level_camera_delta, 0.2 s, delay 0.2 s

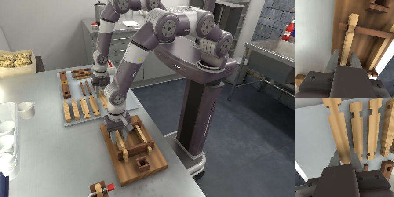R -245 612 880, -9 99 -5, -89 -10 -44, 31. L -97 591 534, 0 100 -1, 91 0 41, 36. Base. Camera 673, 2 58 81, 100 -4 0

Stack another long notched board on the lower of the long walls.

R523468459474484537469 L500457502500499500500 B500500500
